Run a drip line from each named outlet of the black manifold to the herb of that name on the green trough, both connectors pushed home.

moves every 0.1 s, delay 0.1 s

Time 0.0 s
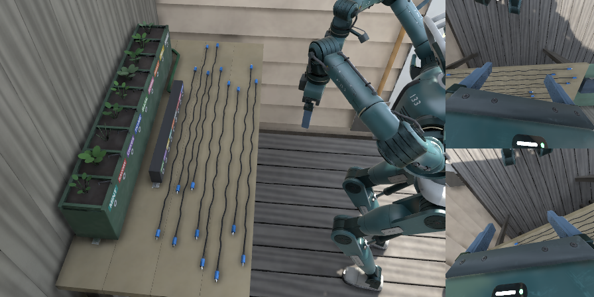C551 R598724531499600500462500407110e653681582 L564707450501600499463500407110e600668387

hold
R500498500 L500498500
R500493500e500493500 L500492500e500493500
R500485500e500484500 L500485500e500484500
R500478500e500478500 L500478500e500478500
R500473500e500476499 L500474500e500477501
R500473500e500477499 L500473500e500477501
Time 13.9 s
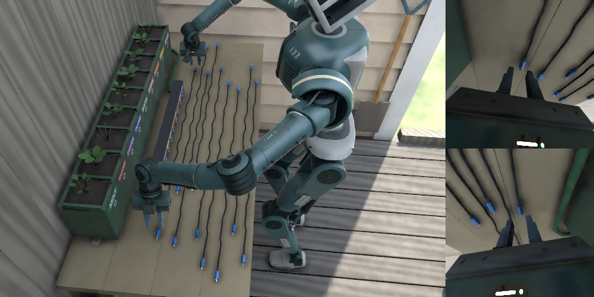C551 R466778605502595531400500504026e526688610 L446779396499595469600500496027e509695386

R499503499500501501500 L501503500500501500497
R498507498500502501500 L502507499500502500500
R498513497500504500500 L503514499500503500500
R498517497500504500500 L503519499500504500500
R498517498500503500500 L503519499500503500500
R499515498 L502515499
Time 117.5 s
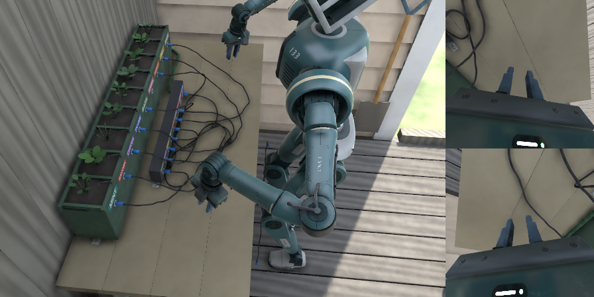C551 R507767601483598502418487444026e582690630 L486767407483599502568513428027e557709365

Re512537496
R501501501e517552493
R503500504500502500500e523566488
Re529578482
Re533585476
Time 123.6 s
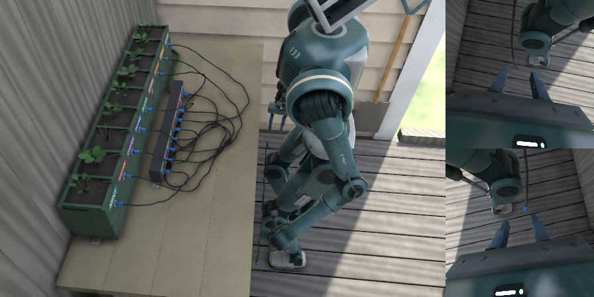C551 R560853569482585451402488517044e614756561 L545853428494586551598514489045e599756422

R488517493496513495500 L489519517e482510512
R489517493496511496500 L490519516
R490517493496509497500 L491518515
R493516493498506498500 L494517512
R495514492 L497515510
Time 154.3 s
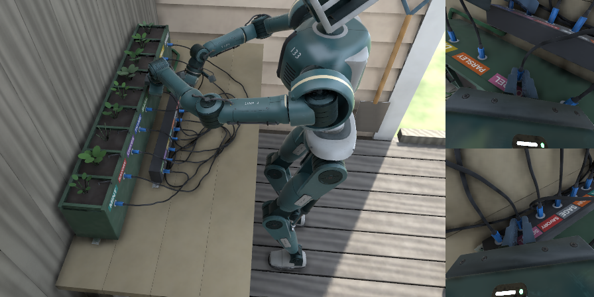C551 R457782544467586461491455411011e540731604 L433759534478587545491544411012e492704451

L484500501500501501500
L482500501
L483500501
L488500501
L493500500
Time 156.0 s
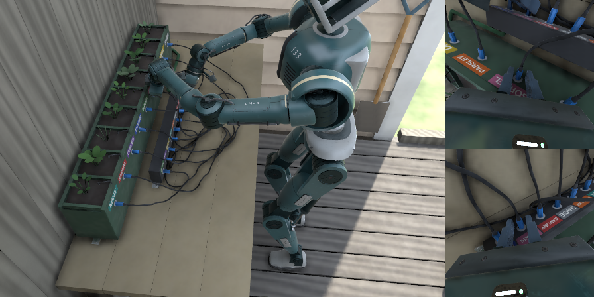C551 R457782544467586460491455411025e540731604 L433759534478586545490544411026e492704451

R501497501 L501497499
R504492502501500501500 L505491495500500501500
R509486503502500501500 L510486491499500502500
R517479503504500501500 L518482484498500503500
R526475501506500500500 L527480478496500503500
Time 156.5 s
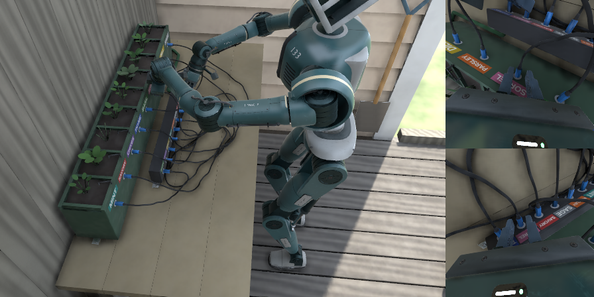C551 R460778545466586462491457410025e542730606 L436755532476586544489543410026e491703446

R533471500509500500534 L533482469494500502534
R536468500512500499500 L534486462493500501500
R535464503513500498500 L532491455492499500500
R533461507514500498500 L529494451492499500500
R531458510514500498500 L528494448492499500500
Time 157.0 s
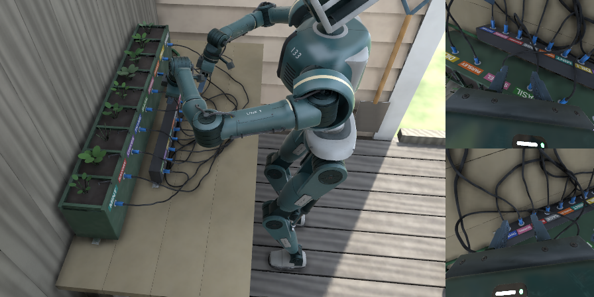C551 R477762546467592479491475404050e545723613 L452748513473590534488532406053e491696425

R529458511514500498500 L527495447491500500500
R526461510512500498500 L526495447491500500500
R523466509511500499500 L526495448491499500500
R517474507508500499500 L526495447491499500500
R511484504505500499500 L526494447491499500500
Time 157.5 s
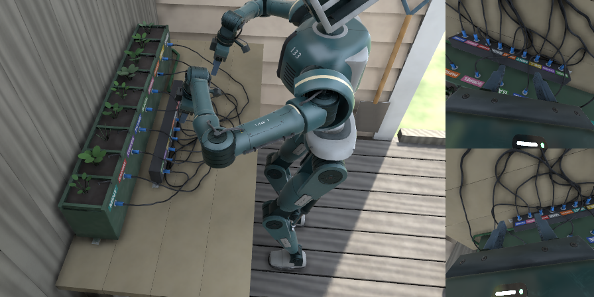C551 R491742551468595500490497401059e542713616 L466745486471593520489518402060e497690404

R505493501503500499500 L526495447492499500500
L526495448492499501500e529490463
L524495451492500501500
R500500500 L521495458493500500500
L516497468494500499500
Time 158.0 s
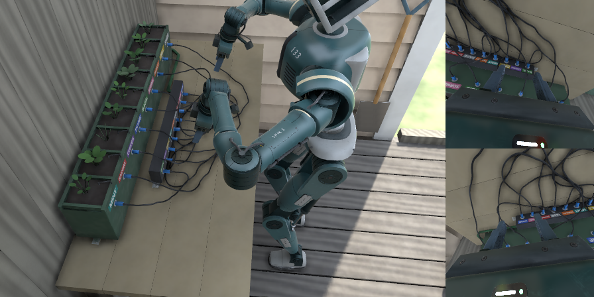C551 R493739552469595503490500400059e540711615 L479742460469595508490505401060e511686384

L509498479496499500500
L504499490
hold
hold
hold
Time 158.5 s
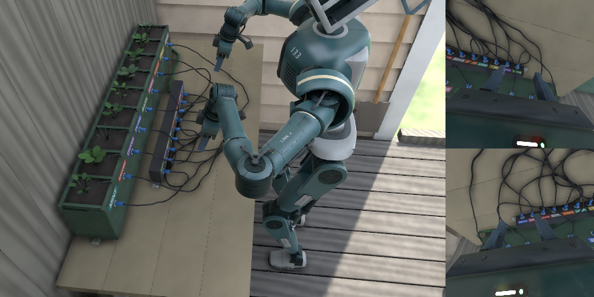C551 R493739552469595503490500400059e540711615 L483741453469595503491500400060e518686378

L500500500
hold
hold
hold
hold
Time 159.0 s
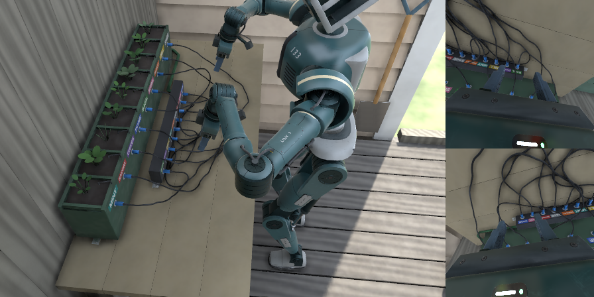C551 R493739552469595503490500400059e540711615 L483741453469595503491500400060e518686378

hold
hold
hold
hold
hold
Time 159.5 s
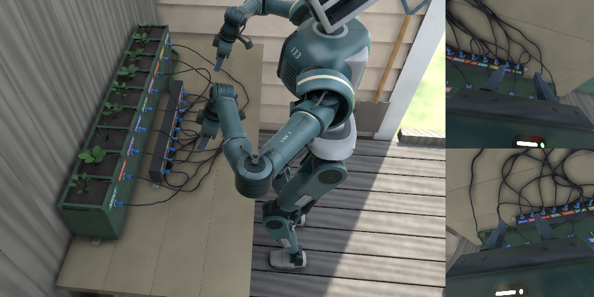C551 R493739552469595503490500400059e540711615 L483741453469595503491500400060e518686378

done
